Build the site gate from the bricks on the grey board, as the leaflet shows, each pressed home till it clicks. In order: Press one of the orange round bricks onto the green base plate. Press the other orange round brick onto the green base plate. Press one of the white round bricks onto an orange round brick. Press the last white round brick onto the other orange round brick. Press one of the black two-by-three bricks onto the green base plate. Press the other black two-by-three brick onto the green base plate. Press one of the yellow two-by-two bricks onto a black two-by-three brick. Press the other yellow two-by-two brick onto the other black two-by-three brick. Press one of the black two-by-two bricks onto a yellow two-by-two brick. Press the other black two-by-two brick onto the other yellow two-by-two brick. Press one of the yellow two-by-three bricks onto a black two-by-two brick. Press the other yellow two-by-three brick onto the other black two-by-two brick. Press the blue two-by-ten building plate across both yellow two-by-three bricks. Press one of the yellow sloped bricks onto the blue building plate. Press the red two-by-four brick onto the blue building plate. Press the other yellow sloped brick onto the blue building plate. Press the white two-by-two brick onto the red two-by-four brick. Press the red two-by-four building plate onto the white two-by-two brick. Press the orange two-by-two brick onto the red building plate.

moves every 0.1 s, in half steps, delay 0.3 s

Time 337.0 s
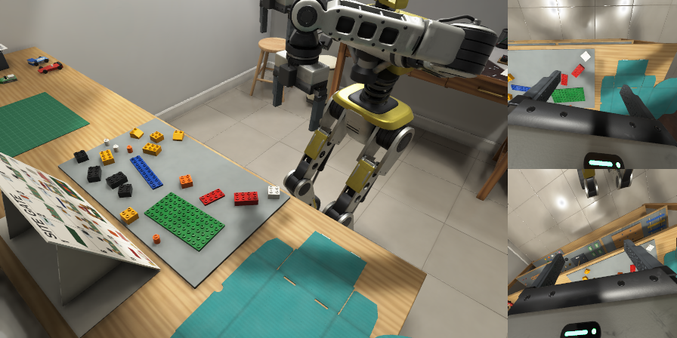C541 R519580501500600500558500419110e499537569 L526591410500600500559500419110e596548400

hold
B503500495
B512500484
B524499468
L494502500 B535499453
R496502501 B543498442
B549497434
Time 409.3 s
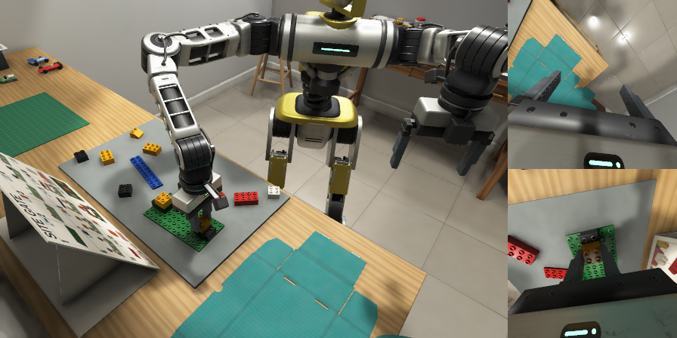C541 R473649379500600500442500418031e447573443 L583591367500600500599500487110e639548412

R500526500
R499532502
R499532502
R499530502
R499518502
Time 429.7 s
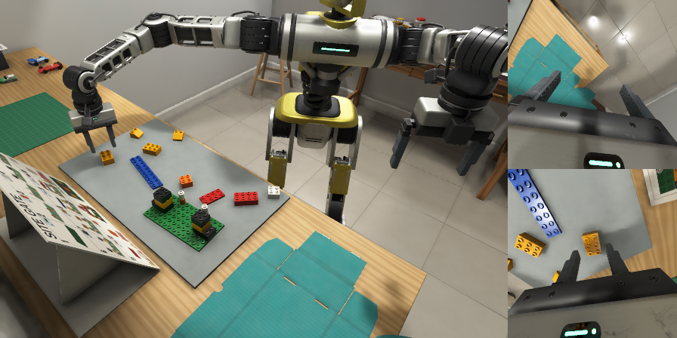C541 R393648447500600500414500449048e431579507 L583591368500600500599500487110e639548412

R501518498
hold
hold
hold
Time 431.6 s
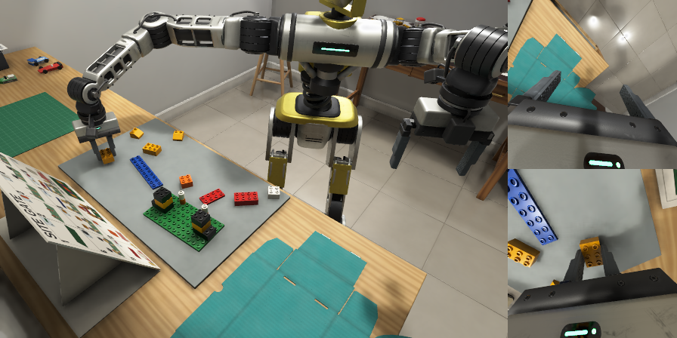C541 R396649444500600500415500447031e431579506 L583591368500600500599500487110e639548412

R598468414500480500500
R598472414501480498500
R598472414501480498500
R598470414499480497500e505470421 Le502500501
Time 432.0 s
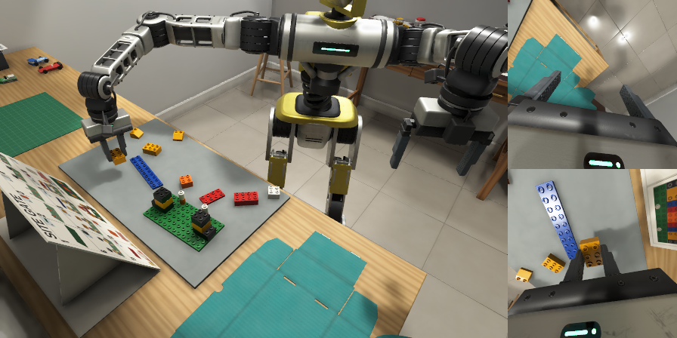C541 R413641428499600500423500436031e430576498 L583591367500600500599500487110e639548412

R598470414498480499500e511462417
R595472415498480499500e518464412
R590484422500480500500e523474414
R565506444500486500500e521488435
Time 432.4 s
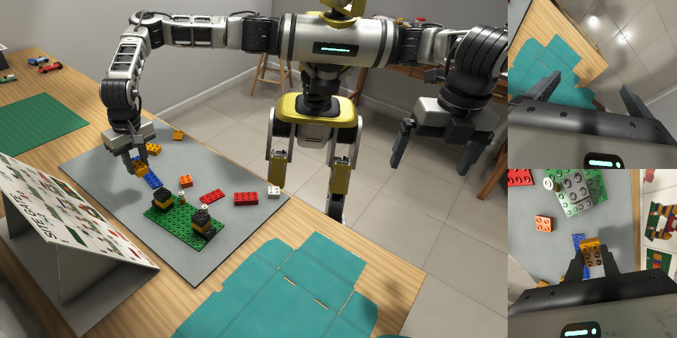C541 R434635409500600500434500425031e430570481 L583591367500600500599500487110e639548412

R535526470500492500500e512504464
R511522490e505506485
R501508498
hold
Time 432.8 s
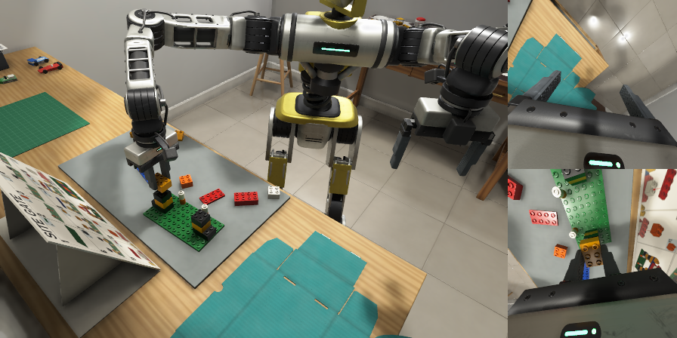C541 R449636397500600501442500418031e434567466 L583591367500600500599500487110e639548412

hold
R500506500
R500512500
R500514500
R500514500
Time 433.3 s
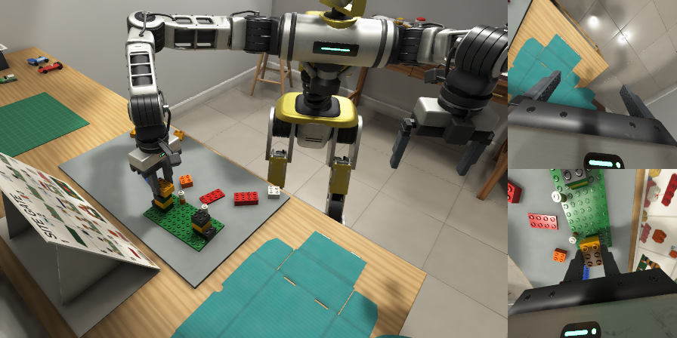C541 R449637397500600500442500418031e434568466 L583591367500600500599500487110e639548412

R499516502
R499520502
R499526502
R499526502
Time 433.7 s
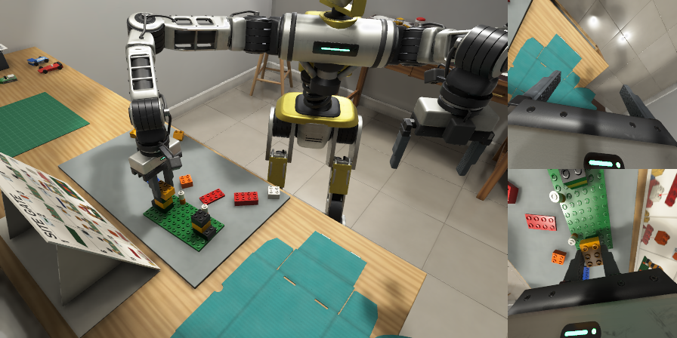C541 R449639397500600500442500418031e434568465 L583591368500600500599500487110e639548412

hold
R499524502
R499516502
R499506502
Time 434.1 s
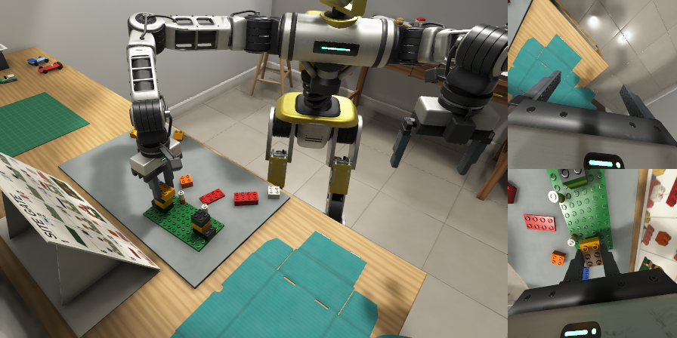C541 R449640397499600500442499418031e435569465 L583591368500600500599500487110e639548412

R499504502
hold
hold
hold
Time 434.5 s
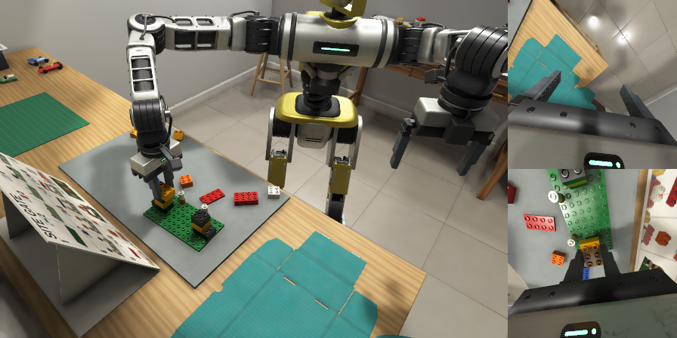C541 R449640397500600500442500418031e434569465 L583591367500600500599500487110e639548412

R501502503500500500513
hold
hold
hold
hold
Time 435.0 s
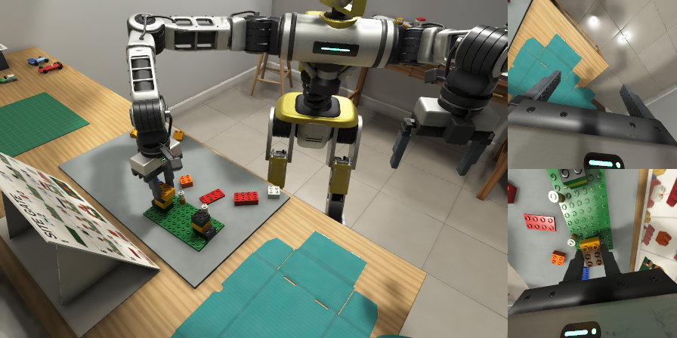C541 R449640397500600500442500418044e434569466 L583591367500600500599500487110e639548412

hold
R497472501
R496446509500498500500
R483440543500492500500
R467456577501488498504
R458486598501488498500
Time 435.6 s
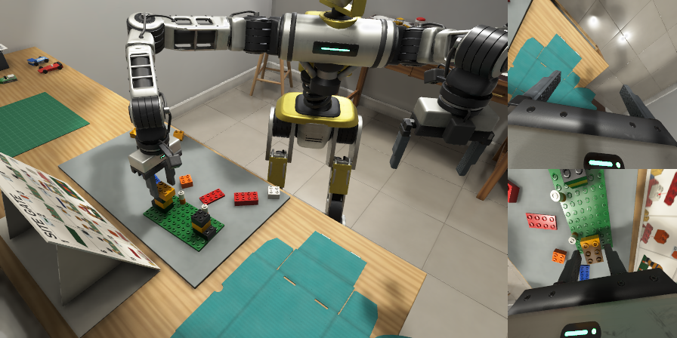C541 R448634398500600500443500418044e434567467 L583591367500600500599500487110e639548412

R457516606500486500500
R456534607500486500500
R457540606502486501500
R457542606502486501500e516550606
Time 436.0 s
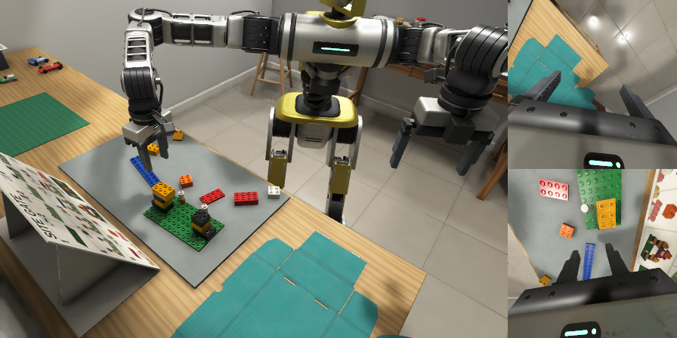C541 R441630417500600499451500413048e430572489 L583591367500600500599500487110e639548412

R457542606502486501500e525550605
R458542604501486498500
R459538600500488500500
R469530578500490500500
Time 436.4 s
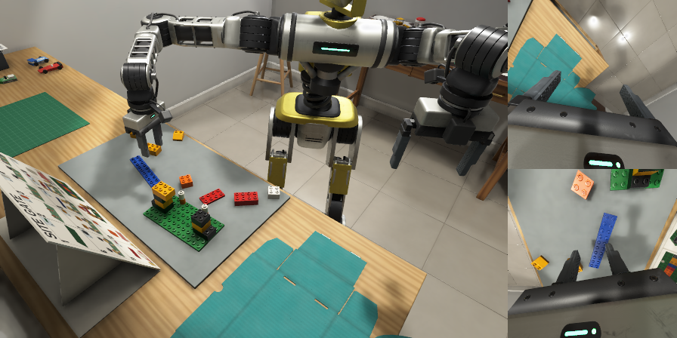C541 R432639440500600500460500408048e433583513 L583591367500600500599500487110e639548412

R479520552502494501500
R488510523502496501500
R497504507
R500500500
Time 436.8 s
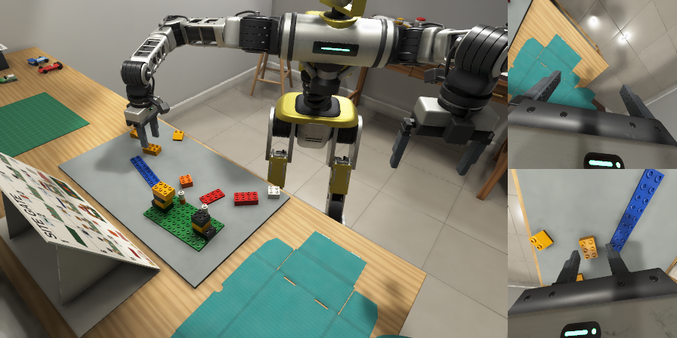C541 R425646457500600500467500406048e440587528 L583591368500600500599500487110e639548412

hold
hold
hold
R500524500e501510498
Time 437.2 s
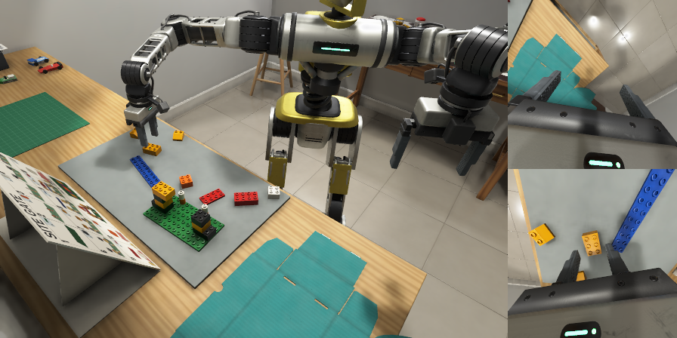C541 R425646458500600500468500405048e440587529 L583591367500600500599500487110e639548412

R500546500
R500548500
R502536501
R500518500
hold
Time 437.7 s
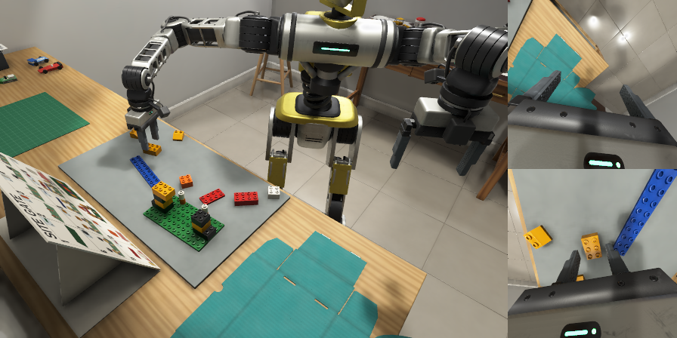C541 R425654458500600500468500405048e440588528 L583591367500600500599500487110e639548412

R500500500
hold
R500500500500500500460
R500500500500500500460
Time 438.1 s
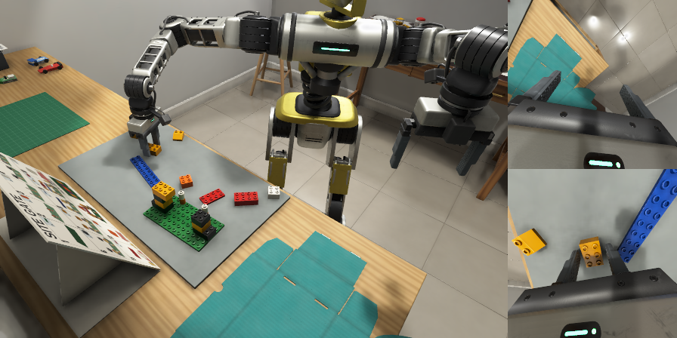C541 R425656458500600500468500405048e440587527 L583591367500600500599500487110e639548412

R500500500500500500469
hold
hold
hold
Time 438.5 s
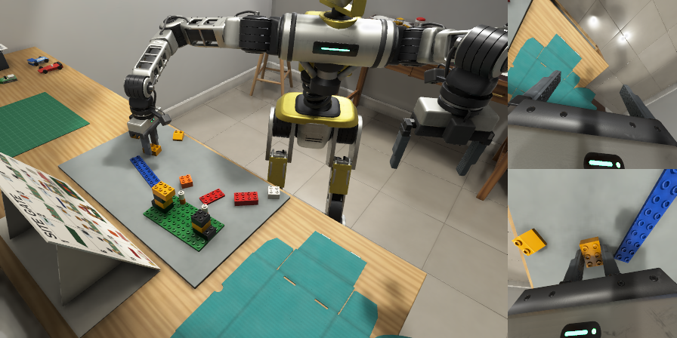C541 R425656458500600500468500405031e440587528 L583591367500600500599500487110e639548412

R502470496500502500500
R505442489e500502500
R523426464500504500500e487498475
R540426435500508500500e472486446
R554442413500510500500e462474417
R561460403500510500500
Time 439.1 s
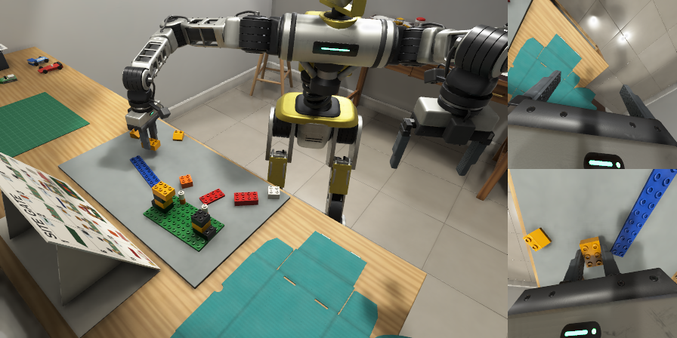C541 R428644453500600499465499406031e439587526 L583591368500600500599500487110e639548412

R564474397500510500500
R564480395500510500500
R566480396500512500500
R566480396498512499500
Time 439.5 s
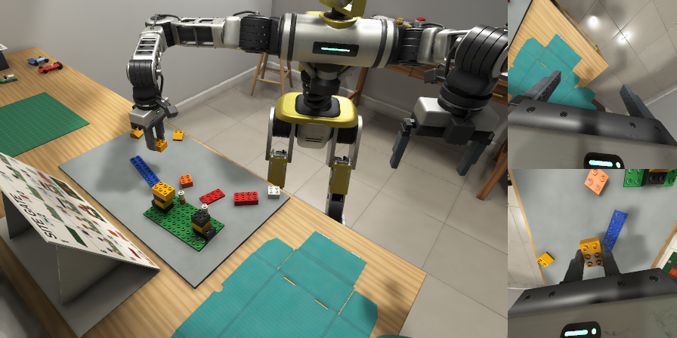C541 R439636434499600500459500409031e431579506 L583591367500600500599500487110e639548412

R565480393498510499500
R565480393498510499500e527456381
R564480395498510499500e538460386
R564484395498510499500
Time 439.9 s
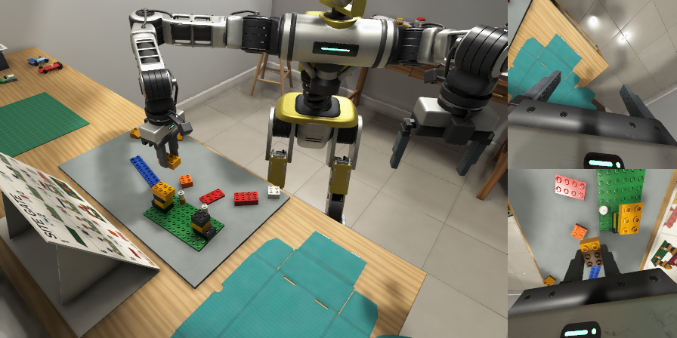C541 R453632411500600500452500412031e431569479 L583591367500600500599500487110e639548412

R563502399500510500500
R556522409500510500500
R537538442498506499500
R516544474
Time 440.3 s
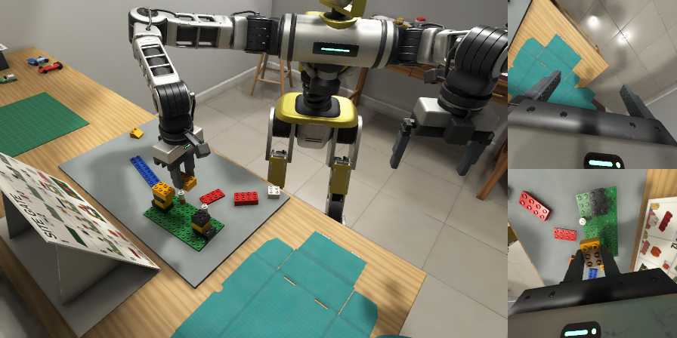C541 R466629389500600501445501417031e440563454 L583591367500600500599500487110e639548412

R501528494497500501500
R498510499
hold
hold
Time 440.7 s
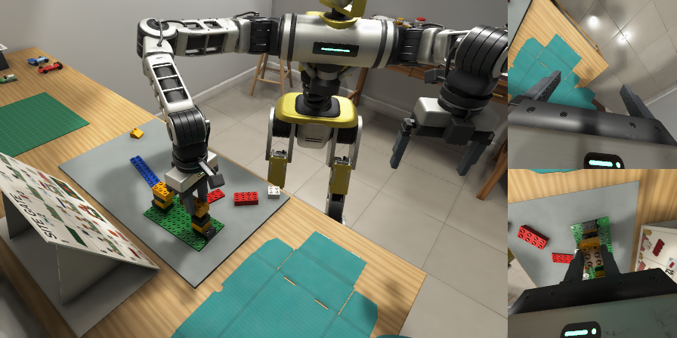C541 R471636380500600500442500418031e446566446 L583591367500600500599500487110e639548412

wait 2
R499506502
R499512502
R499514502
R500514500
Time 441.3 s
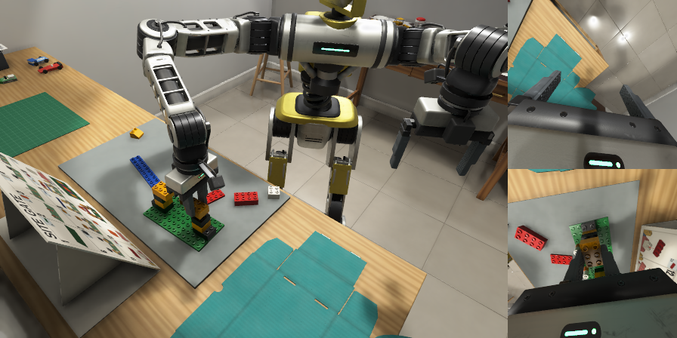C541 R471637380500600500443500418031e446566446 L583591367500600500599500487110e639548412

R500516500
R500524500
R500530500
R499534502
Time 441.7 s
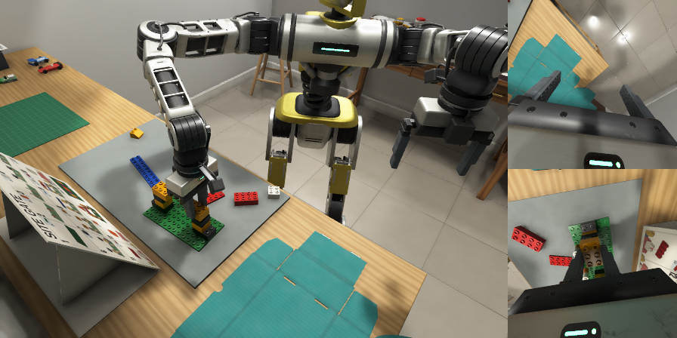C541 R471639381500600499442500418031e446567446 L583591368500600500599500487110e639548412

hold
R499532502
R499522502
R499512502
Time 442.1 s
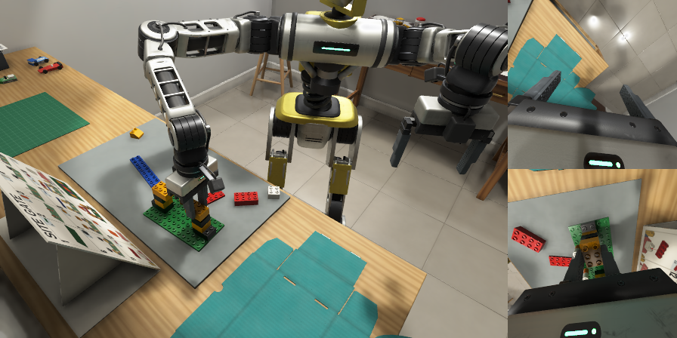C541 R471639381500600499442499418031e445567446 L583591368500600500599500487110e639548412

R499510502
hold
hold
hold
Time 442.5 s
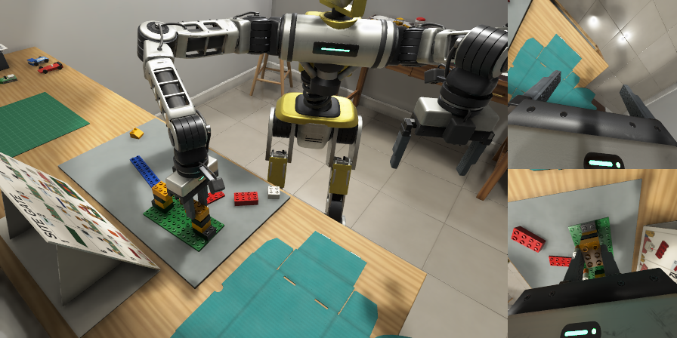C541 R471639381500600499443499418031e445567446 L583591368500600500599500487110e639548412

R502506501
R504504502
R504502502
R499502502
hold
R496500500
